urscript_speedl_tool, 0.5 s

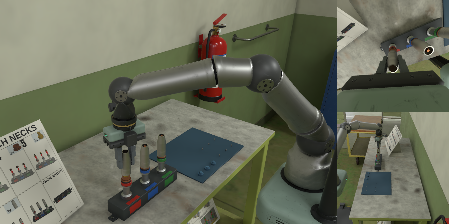R -113 533 794, 0 100 0, 82 0 57, 28. Base. Camera 1525, 1 42 91, 100 -2 0

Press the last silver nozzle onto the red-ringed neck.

speedl(in_tool([0.000, -0.001, 0.041, 0.00, 0.00, 0.00]), a=5)
rq_move(255)
set_base([0.000, 0.000, 0.000])
